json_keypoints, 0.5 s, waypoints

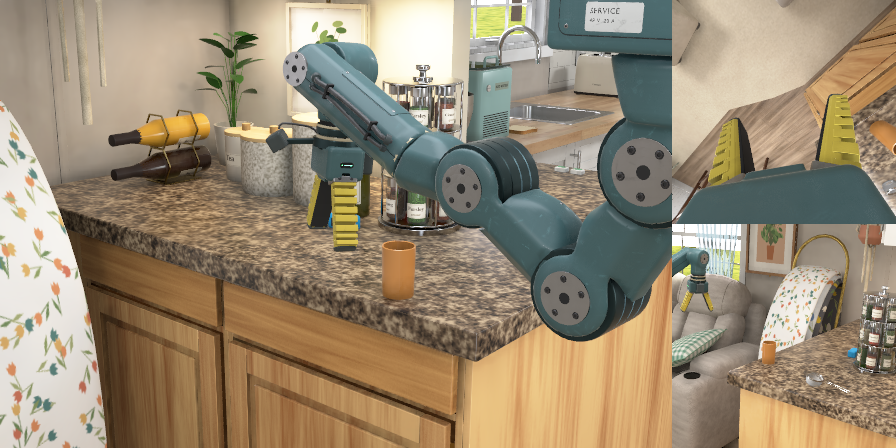R 70 489 1123, -8 4 -100, 50 87 0, 92. Base. Camera -805 -302 1473, 72 64 -27, 67 -75 0
{"arm": {"points": [80.3, 483.9, 1242.3, 42.3, 440.6, 1123.1, 98.2, 537.5, 1122.6]}, "base": [0.0, 0.0, 0.000]}

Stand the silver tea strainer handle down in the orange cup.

{"arm": {"points": [81.6, 483.9, 1242.4, 43.7, 440.6, 1123.2, 99.6, 537.5, 1122.7]}, "base": [106.3, 0.0, 0.001]}
